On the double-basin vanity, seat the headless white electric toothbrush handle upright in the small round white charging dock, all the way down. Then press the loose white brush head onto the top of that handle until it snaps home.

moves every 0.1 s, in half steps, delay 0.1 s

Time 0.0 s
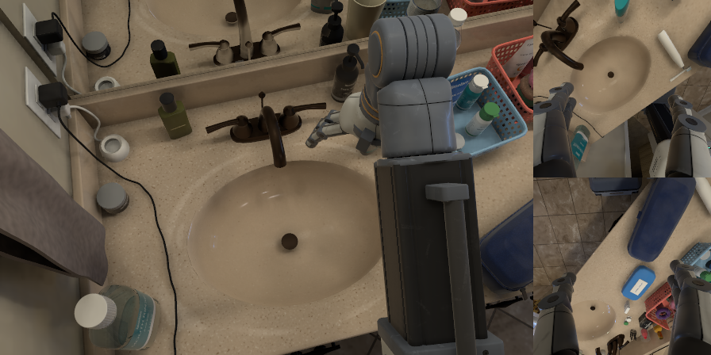C568 R655653302500600500415500553126t500425646i512574647m488574647e650598278 L532647316500600500585500447126t500575645i512426647m488426647e534596292

R501498498 L501496498
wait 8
L501498496500502500500t500499500i500501500m500501500
L505502495500508500500t500491500i500509500m500509500
L512508495500516500500t500488500i500512500m500512500
R501496496 L521514493500528500500t500489500i500511500m500511500
L527516491500536500500t500492500i500511500m500511500
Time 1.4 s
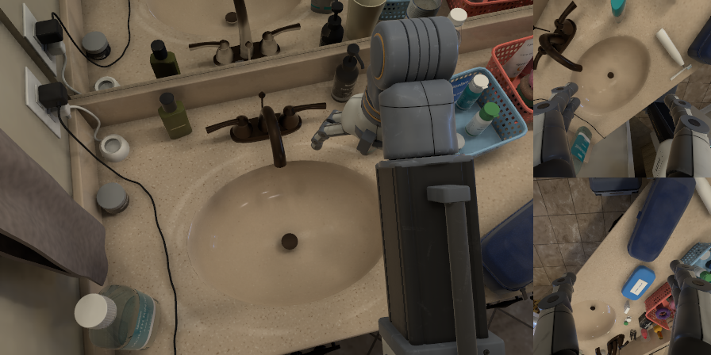C568 R655653302500600500415500552126t500425646i512574647m488574647e650598278 L533648315500600500582500442116t500567646i512434647m488434647e535596292

L530518490500540500500t500493500i500511500m500511500
L531520492500540500500t500494500i500511500m500511500
L529522492501540498500t500494500i500511500m500511500
L531520492501542498500t500494499i500511496m500511496
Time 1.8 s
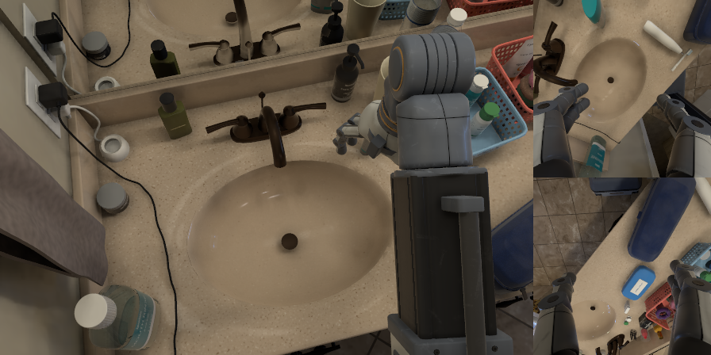C568 R655653302500600500415500552126t500425646i512574647m488574647e650598278 L539653314500600500564500423093t500557646i512447647m488447647e539600291

L530518490500542500500t500493499i500511492m500511492
L529518492502540501500t500492499i500513486m500513486
L529520492500540500500t500491497i500507491m500507491
L529520492500540500500t500491494i500504493m500504493
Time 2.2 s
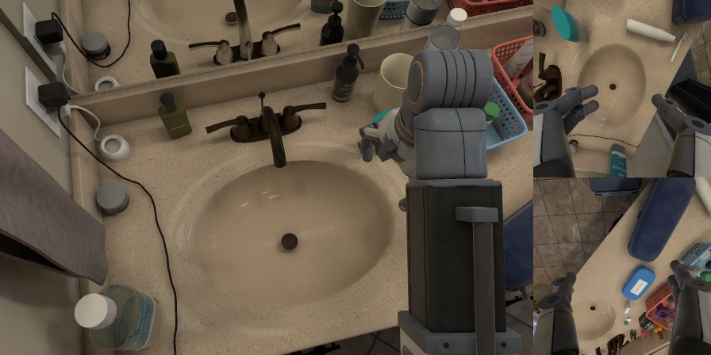C568 R655653302500600500415500552126t500425646i512574647m488574647e650598278 L545657313500600500540500408070t500550645i512463639m488463639e544604289

L531520492500542500500t500491491i500502496m500502496
L532520490501542498500t500493492
L529520492501540498500t500496494
L529520492500540500500t500497495
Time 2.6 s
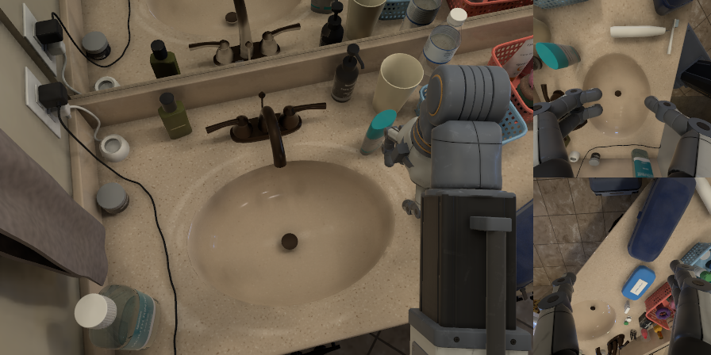C568 R655653302500600500415500552126t500425646i512574647m488574647e650598278 L551662311500600500512500401053t500538637i512468631m488468631e549608288

L529520492500540500500t500497495
L530520490500540500500t500498500i500502499m500502499
L529520492501540498500t500495501i500505498m500505498
L529520492500542500500t500499499i500499500m500499500
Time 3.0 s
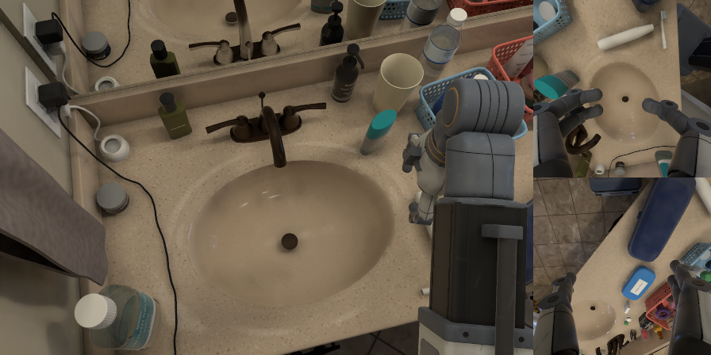C568 R655653302500600500415500552126t500425646i512574647m488574647e650598278 L557666310500600500484500401048t500534631i512468631m488468631e554612286

L529518492500542500500
L531518492500542500500i500497501m500497501
L529520492501540498500t500501499
L529520492501540498500
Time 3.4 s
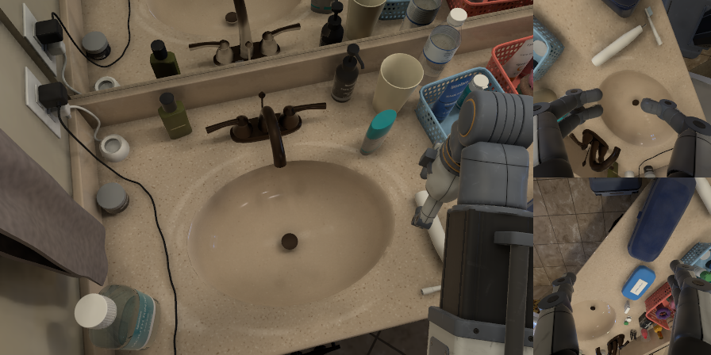C568 R655653302500600500415500552126t500425646i512574647m488574647e650598278 L563671309500600500456500410047t500533630i512468631m488468631e559615285

L529520492500540500500
L529520492500540500500
L529522492500540500500
L529522492501540498500
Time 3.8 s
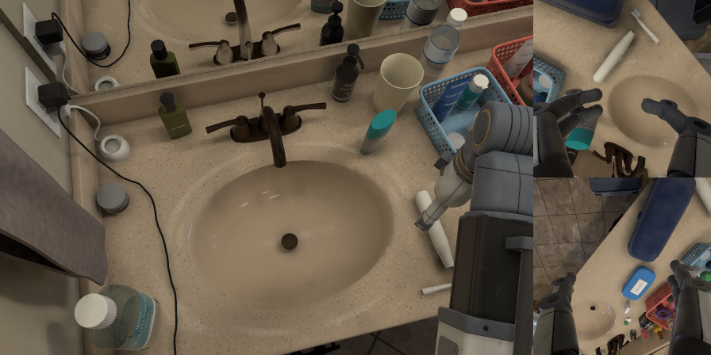C568 R655653302500600500415500552126t500425646i512574647m488574647e650598278 L569676308500600499433499426048t500533630i512468631m488468631e564619284

L529524492500542500500
L529526492500542500500
L529530492502540501500
L529536492502540499500
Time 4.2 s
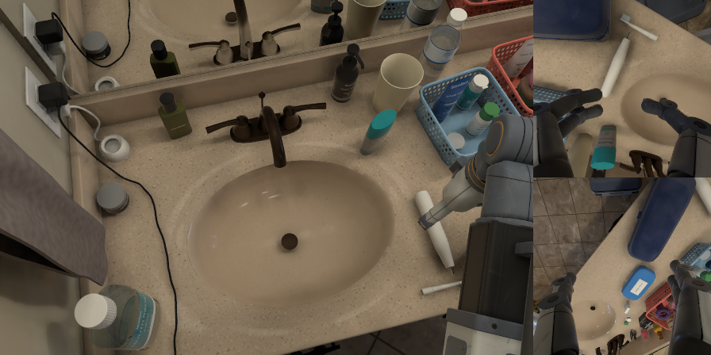C568 R655653302500600500415500552126t500425646i512574647m488574647e650598278 L575681306500600499415499448048t500533630i512468631m488468631e568624283

L529550492501540498500
R499498498 L527560491500538500500
L519560493500526500500
L507548496
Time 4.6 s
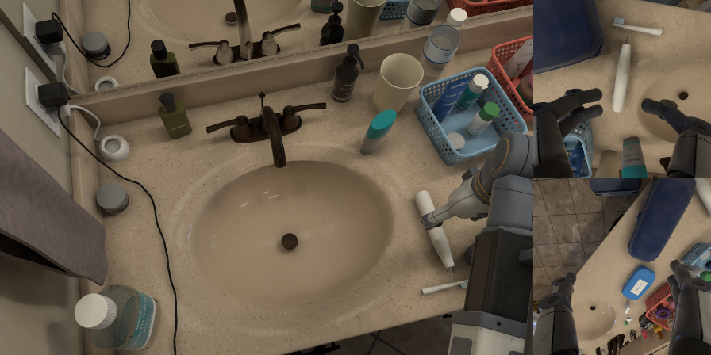C568 R655653302500600500415500552126t500425646i512574647m488574647e650598278 L580691305500600500404500473048t500533630i512468631m488468631e573632282

L501526498
L501508498
hold
hold
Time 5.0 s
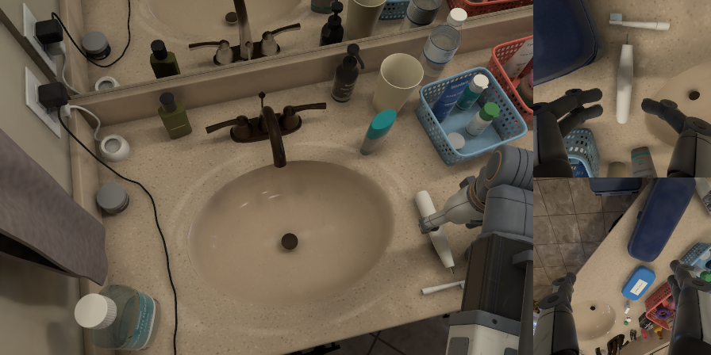C568 R655653302500600500415500552126t500425646i512574647m488574647e650598278 L582698305500600500403500478048t500533630i512468631m488468631e574637281

hold
L499496498
L499494496
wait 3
L496522501500502500500
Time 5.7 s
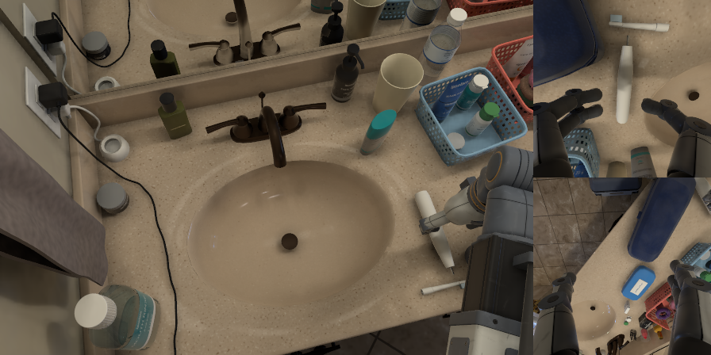C568 R655653302500600500415500552126t500425646i512574647m488574647e650598278 L582697305500600500403500478048t500533630i512468631m488468631e574637281

L493548504t500497500i500504500m500504500
L492570506500502500500t500498500i500502500m500502500
L493572504t500492498i500507498m500507498
L496558501t500497499i500501499m500501499
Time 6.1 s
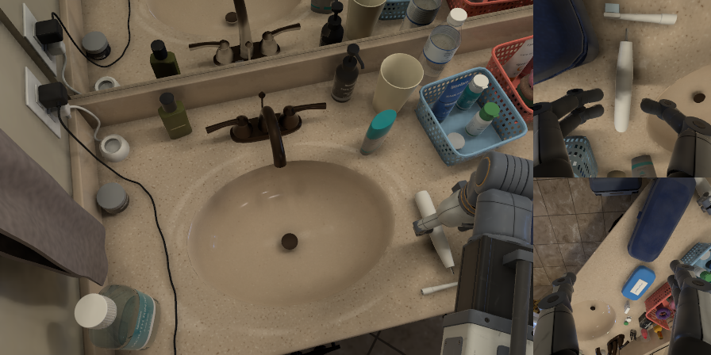C568 R655653302500600500415500552126t500425646i512574647m488574647e650598278 L581706306500600499402500479044t500531630i512470631m488470631e573644282

L499536498502500501500t500492497i500506498m500506498
L501514498t500502501i500499501m500499501
hold
hold
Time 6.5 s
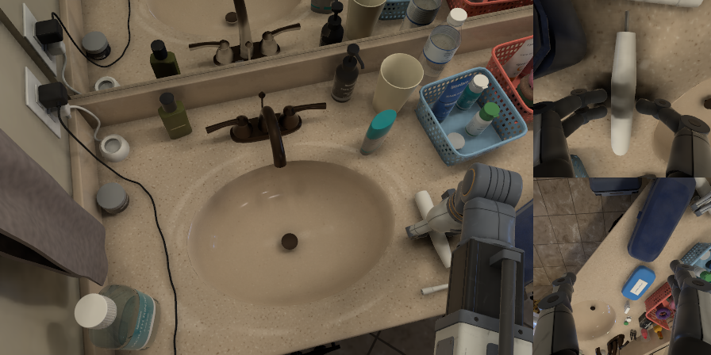C568 R655653302500600500415500552126t500425646i512574647m488574647e650598278 L580715306500600500402500479034t500525628i512474629m488474629e573651282

L499496498t500497501i500504501m500504501
Lt500495500
Lt500495500i500505500m500505500
Lt500497500i500505500m500505500
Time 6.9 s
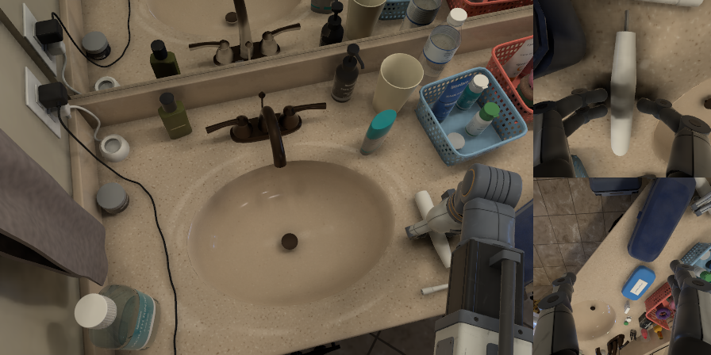C568 R655653302500600500415500552126t500425646i512574647m488574647e650598278 L580715306500600500402500479034t500526630i512475631m488475631e573651282

Lt500498500i500505500m500505500
Lt500498500i500505500m500505500
Lt500497500i500505500m500505500
Lt500496500i500505500m500502500
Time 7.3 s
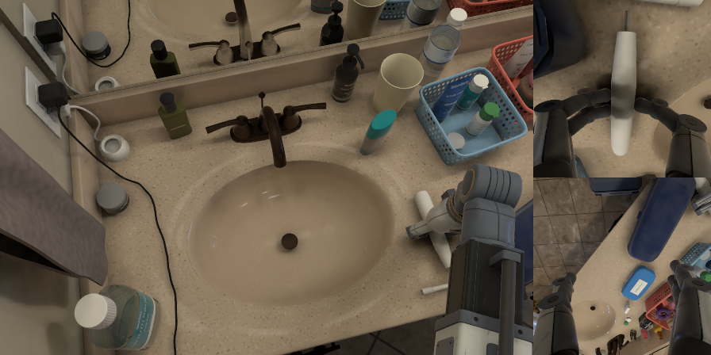C568 R655653302500600500415500552126t500425646i512574647m488574647e650598278 L580715306500600500402500479025t500523630i512480631m488480631e573651282

Lt500498498i500503498m500503498
Lt500491494i500508495m500508495
Lt500485490i500513492m500513492
Lt500483490i500513493m500514493
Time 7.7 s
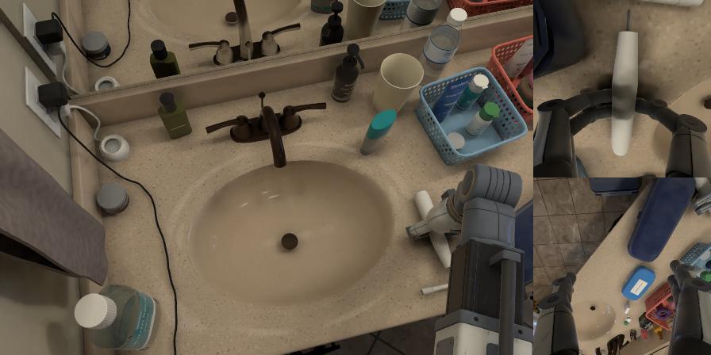C568 R655653302500600500415500552126t500425646i512574647m488574647e650598278 L580715306500600500402500479021t500521629i512483630m488483630e573651282

Lt500483491i500514493m500515493
hold
Lt500484492
hold
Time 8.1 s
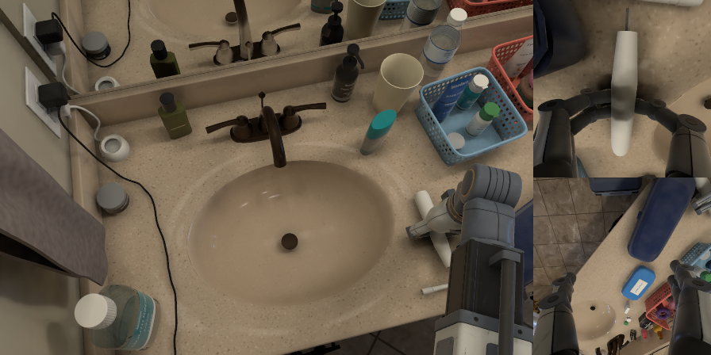C568 R655653302500600500415500552126t500425646i512574647m488574647e650598278 L580715306500600500402500479019t500520628i512483629m488483630e573651282

hold
L500474494502496499500
L496446491505490497500
L487414486509482496500
L480398484514474496500
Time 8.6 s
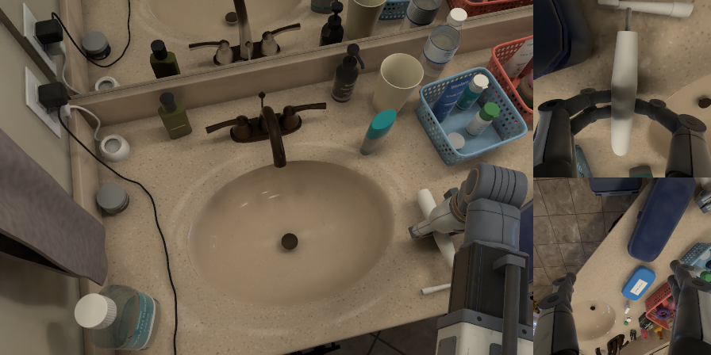C568 R655653302500600500415500552126t500425646i512574647m488574647e650598278 L580709305501600502403502475019t500520628i512483629m488483630e572647280

L469402485514466494500
L460420489514462494500
L452440495514462494500
L450450501514462494500
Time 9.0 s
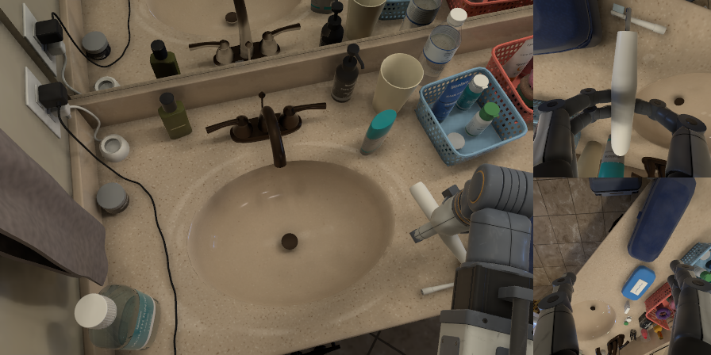C568 R655653302500600500415500552126t500425646i512574647m488574647e650598278 L573691303503599513412509453019t500520628i512483629m488483630e566633272

L449460511514460494500
L448466523514460494500
L446474531515462492500
L445476533515462492500
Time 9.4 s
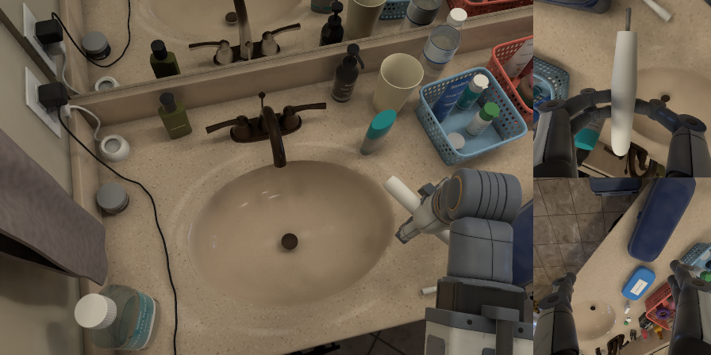C568 R655653302500600500415500552126t500425646i512574647m488574647e650598278 L563684307504597523428519433019t500520628i512483629m488483630e558628268

L444478530515462492500
L442476530515462492500
L440478529515462492500
L441478527515462492500
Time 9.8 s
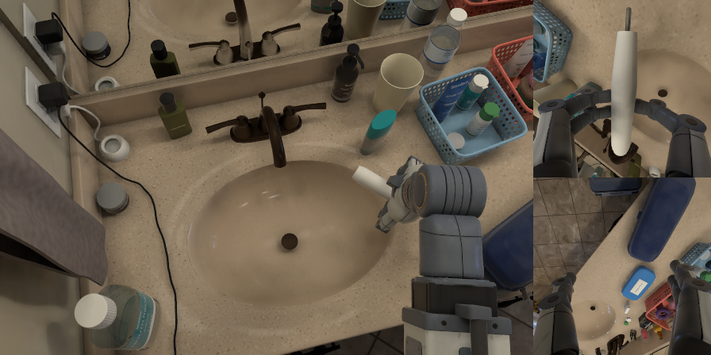C568 R655653302500600500415500552126t500425646i512574647m488574647e650598278 L551680314502594533450530419019t500520628i512483629m488483630e549626269

L439480525515462492500
L437478524515462490500
L436480522517462490500
L436480522517462490500
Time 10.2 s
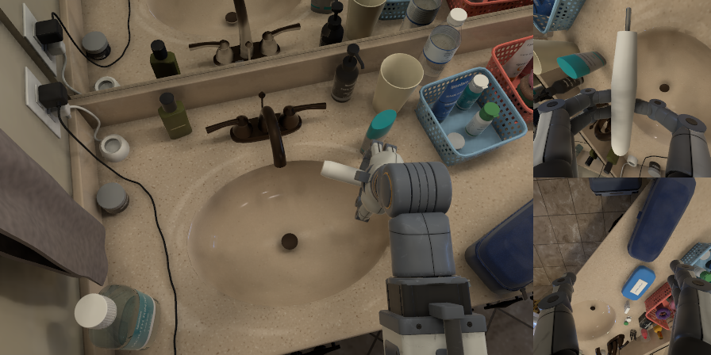C568 R655653302500600500415500552126t500425646i512574647m488574647e650598278 L539676320499591542475541412019t500520628i512483629m488483630e541625269

L436482520517462490500
L434482519517464490500
L435482517518464488500
L434482515520464489500
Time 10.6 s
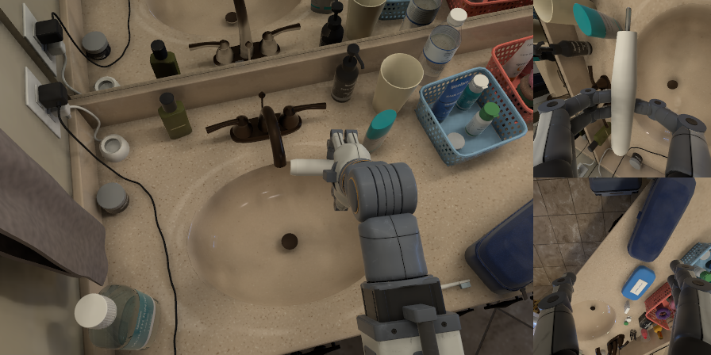C568 R655653302500600500415500552126t500425646i512574647m488574647e650598278 L526673324493585552500552415019t500520628i512483629m488483630e534625268

L434484515520464489500
L434486513520466489500
L434486513520466487500
L435486511522466487500
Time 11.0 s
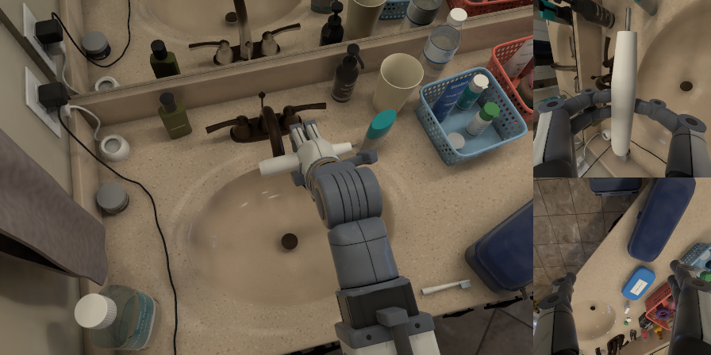C568 R655653302500600500415500552126t500425646i512574647m488574647e650598278 L512671328487579560525561425019t500520628i512484629m488483630e527626267

L435486509522466487500
L434488507522466487500
L434488505523468486500
L436490505525468486500
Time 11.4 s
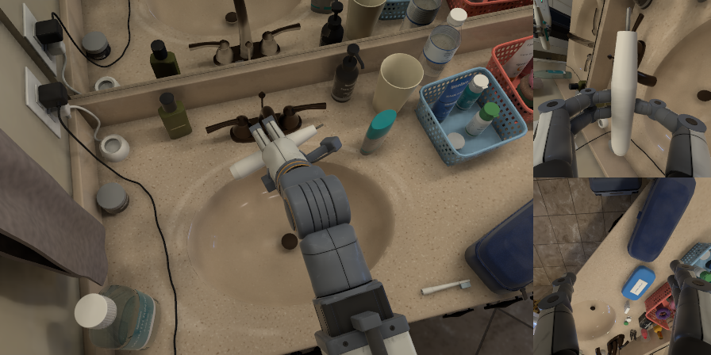C568 R655653302500600500415500552126t500425646i512574647m488574647e650598278 L499669331479571567547568443019t500520628i512484629m488483630e520628266

L437492503527470487500
L439494504527470487500
L440496500527470487500
L442496500527472487500
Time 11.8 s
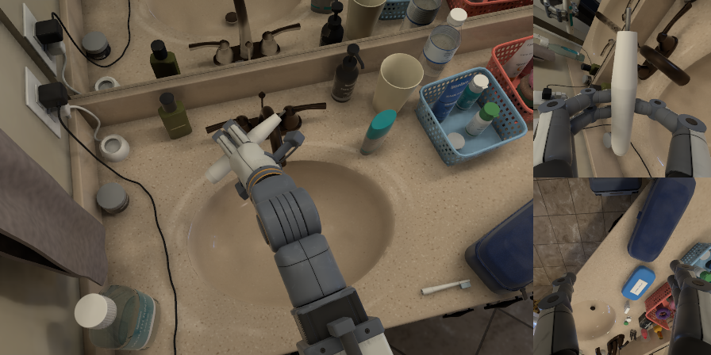C568 R655653302500600500415500552126t500425646i512574647m488574647e650598278 L486667332471561574564570467019t500520628i512484629m488483630e513632264

L445498497527474485500t500484493m500515492
L445498497529474485500
L447502496531474486500
L450506494531476486500
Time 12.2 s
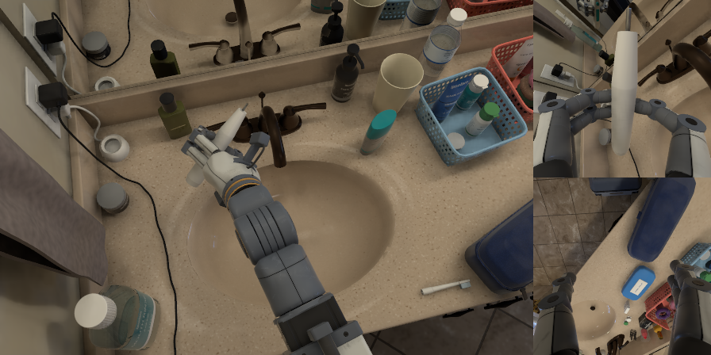C568 R655653302500600500415500552126t500425646i512574647m488574647e650598278 L474668332463550578574566493019t500520629i512484629m488483630e508637262

L453508491531478484500
L454508487533478484500
L458508486533480484500
L461510483533482484500
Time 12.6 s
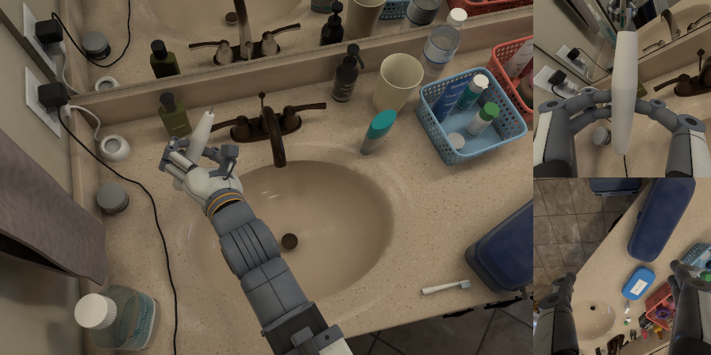C568 R655653302500600500415500552126t500425646i512574647m488574647e650598278 L465670331455537582580556519019t500520629i512484629m488483630e504644260

L462510481533482484500
L462510481536484483500
L457508492536484483500
L448510506537486485500
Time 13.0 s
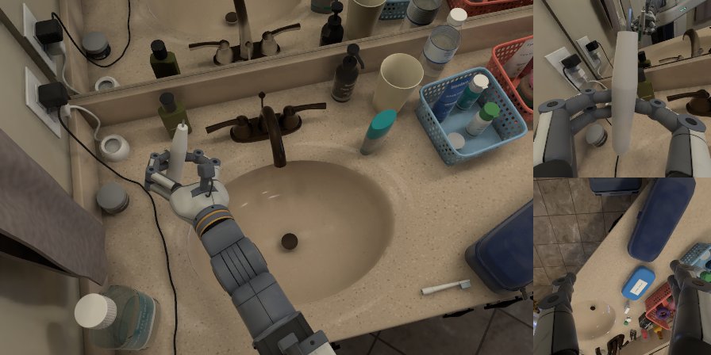C568 R655653302500600500415500552126t500425646i512574647m488574647e650598278 L457672328449522583583539540019t500520629i512484629m488483630e501653257

L441510517535486485500
L438510520533486486500
L447506519524482488500
L456504515515478492500
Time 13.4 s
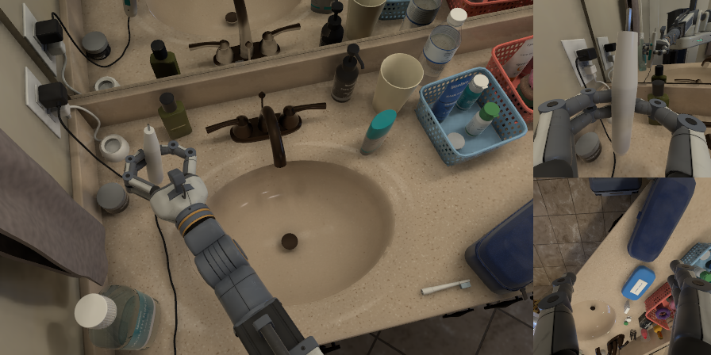C568 R655653302500600500415500552126t500425646i512574647m488574647e650598278 L445674332442508581581520555019t500520629i512484629m488483630e494661261

L465502513508478494500
L461504514508474494500
L451506520510468493500
L439510527511462491500
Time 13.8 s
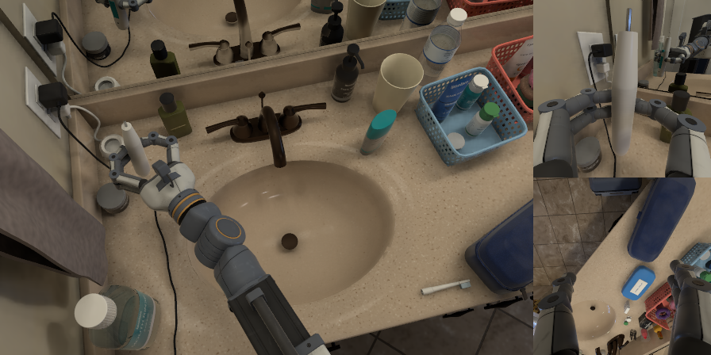C568 R655653302500600500415500552126t500425646i512574647m488574647e650598278 L437675335430506571571512569019t500520629i512484629m488483630e492665269

L433512533511460491500
L433518539511464491500
L435522548508470494500
L441526554505478497500
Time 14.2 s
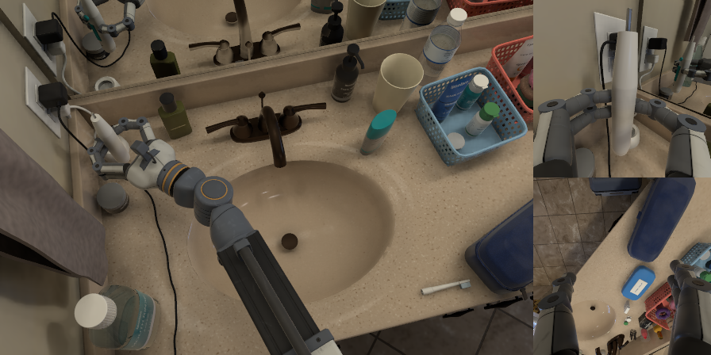C568 R655653302500600500415500552126t500425646i512574647m488574647e650598278 L423679342415507552552502586019t500520629i512484629m488483630e487668287

L450528554502486499500
L460524545502492499500
L472516534t500483490i500515493m500515493
L484506519500498500500
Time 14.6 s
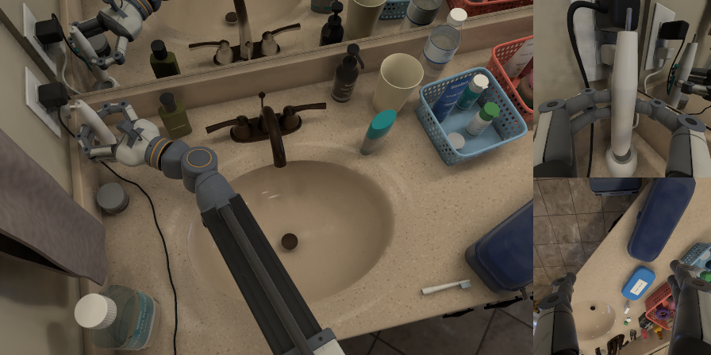C568 R655653302500600500415500552126t500425646i512574647m488574647e650598278 L413685353410507543543500590019t500520629i512484629m488483630e480674303

L494500507
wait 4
L501494496
hold
L503494497
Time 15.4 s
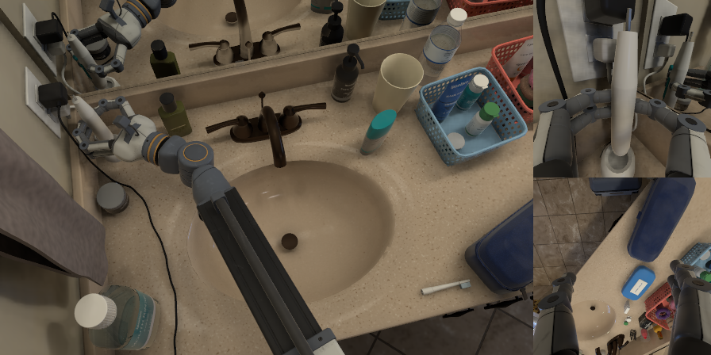C568 R655653302500600500415500552126t500425646i512574647m488574647e650598278 L411686355410507543543500590019t500520628i512484630m488483630e478675307

hold
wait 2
L501496496
L502500494
L502504492
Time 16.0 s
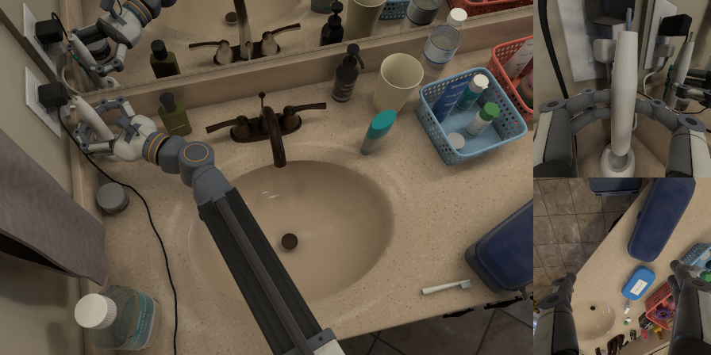C568 R655653302500600500415500552126t500425646i512574647m488574647e650598278 L412686354410507543543500590019t500520628i512484630m488483630e478675307

L502506492
L504506493
L504508493
L504508495
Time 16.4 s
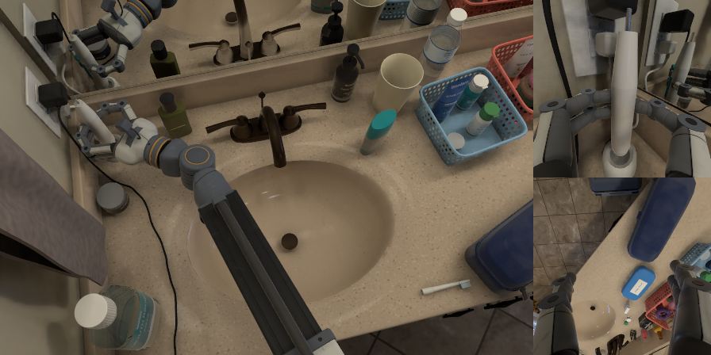C568 R655653302500600500415500552126t500425646i512574647m488574647e650598278 L412688354410507543543500590019t500520628i512484630m488483630e478677306

L501508496
L501506496
L501508496
L501508496
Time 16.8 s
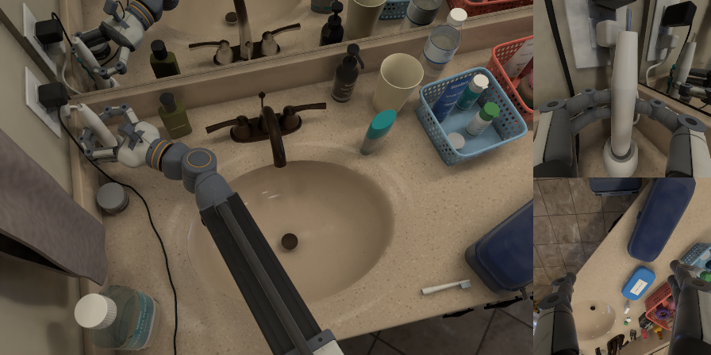C568 R655653302500600500415500552126t500425646i512574647m488574647e650598278 L412690353410507543543500590019t500520628i512484630m488483630e478679305

L501508498
L501508498
L501508496
L503508497
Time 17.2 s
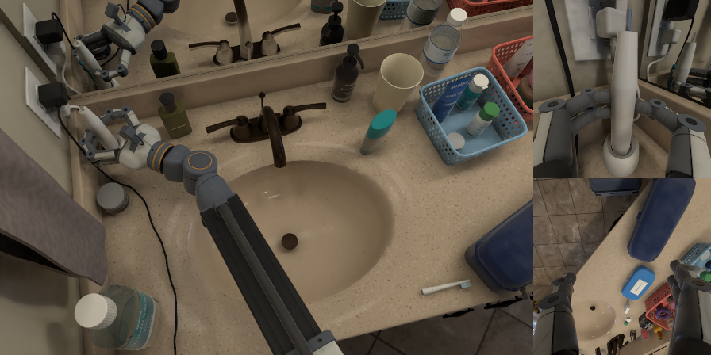C568 R655653302500600500415500552126t500425646i512574647m488574647e650598278 L412693353410507543543500590019t500520628i512484630m488483630e478681305

L501506496
L501496498
hold
hold
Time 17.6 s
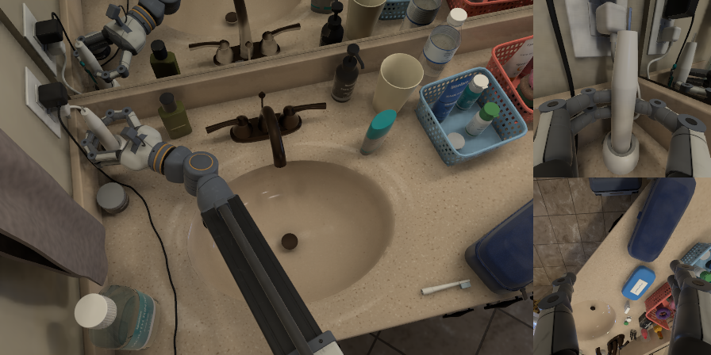C568 R655653302500600500415500552126t500425646i512574647m488574647e650598278 L413693353410507543543500590019t500520628i512484630m488483630e478682306

hold
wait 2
L507496498
L513496497
L517496499
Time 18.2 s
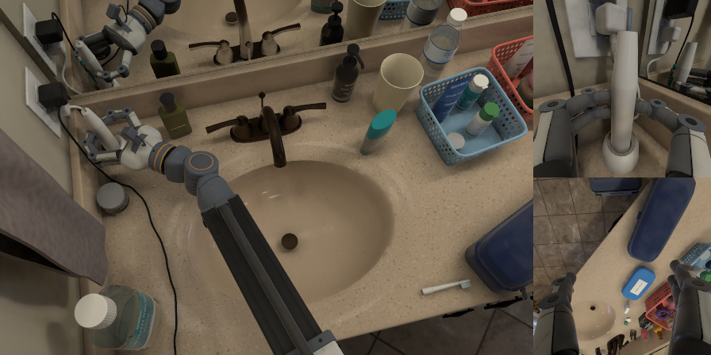C568 R655653302500600500415500552126t500425646i512574647m488574647e650598278 L413693353410507543543500590019t500520628i512484630m488483630e479681305

L517496499
L517496499
L515496498
hold
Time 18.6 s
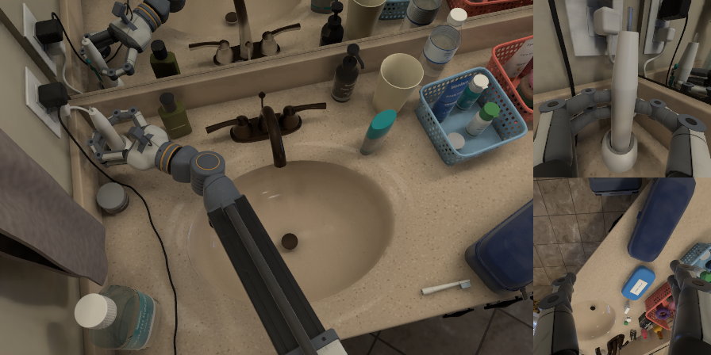C568 R655653302500600500415500552126t500425646i512574647m488574647e650598278 L416693353410507543543500590019t500520628i512484630m488483630e481681305

L502496499
hold
hold
L501496498
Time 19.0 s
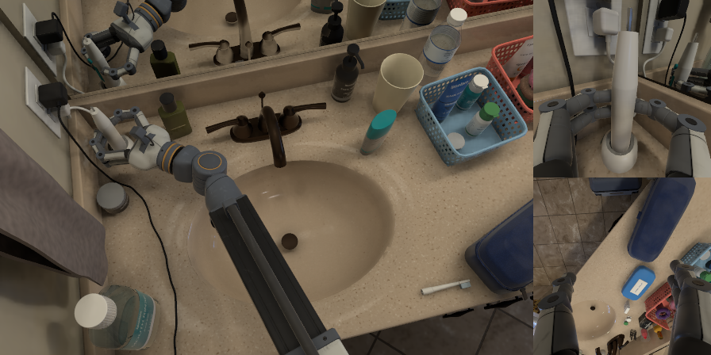C568 R655653302500600500415500552126t500425646i512574647m488574647e650598278 L416693353410507543543500590019t500520628i512484630m488483630e482681305

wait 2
Lt500491496i500508497m500509496
Lt500500501i500501500m500501500
Lt500501500i500499500m500499500
Lt500502500i500498500m500498500
Lt500503499i500497499m500497499
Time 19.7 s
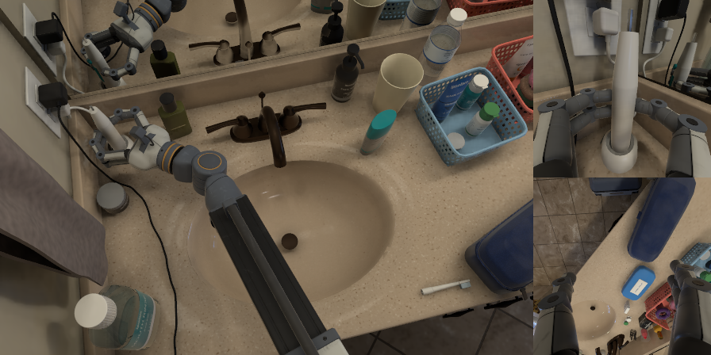C568 R655653302500600500415500552126t500425646i512574647m488574647e650598278 L417693353410507543543500590022t500522630i512482631m488482631e482681305

Lt500506500i500493500m500493500
Li500493500m500493500
Lt500502500m500495500
Li500498500m500498500
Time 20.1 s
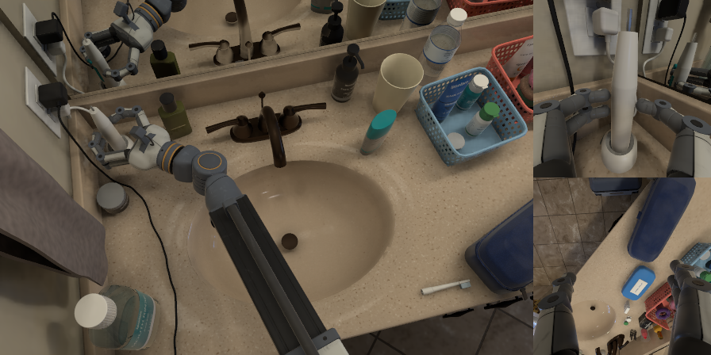C568 R655653302500600500415500552126t500425646i512574647m488574647e650598278 L417693353410507543543500590033t500527629i512477630m488476631e482681305

Lt500499500
hold
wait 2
L512496487502504501500t500503500i500497500m500498500
L522492475502510501500
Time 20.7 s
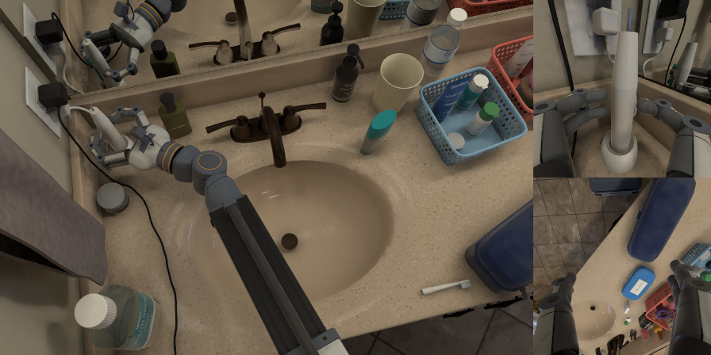C568 R655653302500600500415500552126t500425646i512574647m488574647e650598278 L417693353410507543543500590035t500526629i512475631m488474631e482681305

L530486461500522500500i500498500
L529480454500534500500
L528480452500540500500
L525480453500540500500t500494501i500504500m500505500
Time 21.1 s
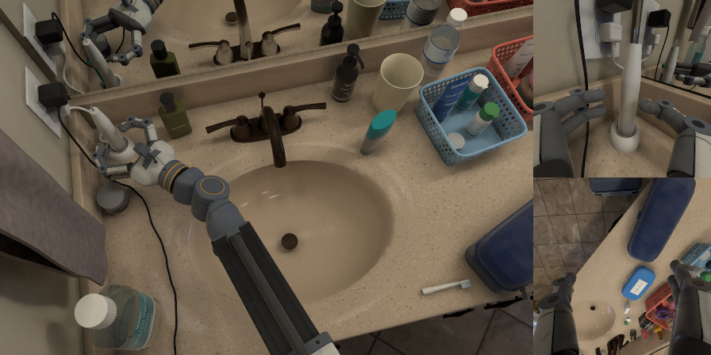C568 R655653302500600500415500552126t500425646i512574647m488574647e650598278 L422691346419506558558500582040t500529629i512472631m488472631e484679293

L526482459498536499500i500505500
L527482462496530499500t500494500i500505500m500505500
L530482467494526498500i500504500m500504500
L549474460488522499500t500502499i500501499m500501499
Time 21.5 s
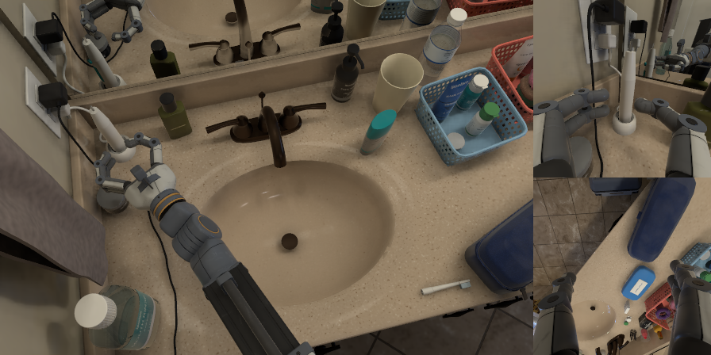C568 R655653302500600500415500552126t500425646i512574647m488574647e650598278 L428688339434508575575501566029t500523630i512477631m488477631e482676275

L574464450478518498500t500497498i500504498m500505498
L577462453476512497500t500499500i500501500m500501500
L560472465482506497500t500496498i500504499m500504499
L541482478486504498500t500500501i500499501m500499501
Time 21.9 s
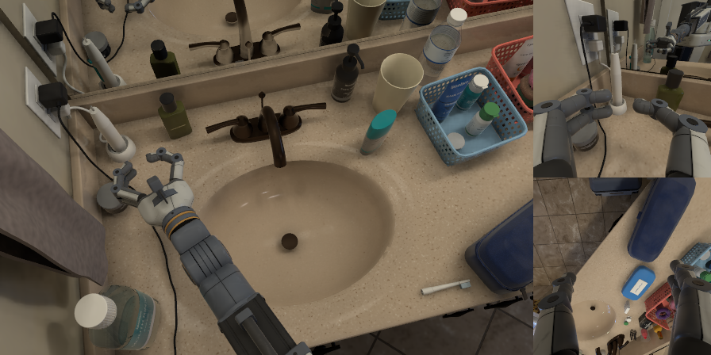C568 R655653302500600500415500552126t500425646i512574647m488574647e650598278 L441682331443520580582508557025t500522629i512479630m488480630e489665263

L538482482488506499500i500499501
L541482480488506499500m500498501
L547478482484508498500
L557470489476512497500
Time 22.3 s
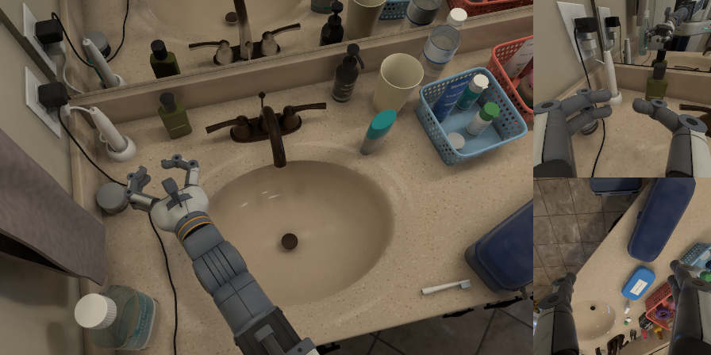C568 R655653302500600500415500552126t500425646i512574647m488574647e650598278 L449680327446527579584512553025t500522629i512479630m488480631e495659258

L569462496467516499500
L573460506463520498500
L574464510463522498500
L576468511466522497500
